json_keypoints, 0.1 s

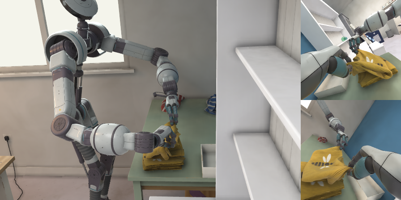R 661 -439 937, 20 51 -84, 30 78 55, 0, tips 23 53 153, 31 70 156, 4 59 154. L 634 -206 947, 15 -44 -89, -31 83 -46, 0, tips 26 -73 144, 30 -94 155, 6 -71 151. Base. Camera 970 -1756 1685, -27 90 -35, 96 26 -7
{"right": {"points": [637.3, -500.3, 1037.8, 658.0, -446.6, 932.0, 664.0, -431.0, 943.0], "thumb": [23.2, 52.6, 153.3], "index": [31.4, 70.1, 155.8], "middle": [4.4, 58.5, 153.9]}, "left": {"points": [615.7, -153.0, 1053.6, 630.5, -197.4, 942.7, 636.7, -214.0, 951.9], "thumb": [25.6, -73.0, 144.2], "index": [30.1, -94.5, 154.9], "middle": [6.0, -70.9, 151.2]}, "base": [0.0, 0.0, 0.000]}

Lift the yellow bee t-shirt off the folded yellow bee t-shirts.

{"right": {"thumb": [25.1, 82.4, 139.8], "index": [28.9, 46.8, 145.9], "middle": [6.4, 50.8, 149.4]}, "left": {"points": [615.7, -152.9, 1053.5, 630.5, -197.4, 942.6, 636.7, -214.0, 951.9], "thumb": [25.2, -78.5, 141.0], "index": [29.6, -90.5, 154.3], "middle": [6.7, -69.3, 150.5]}}
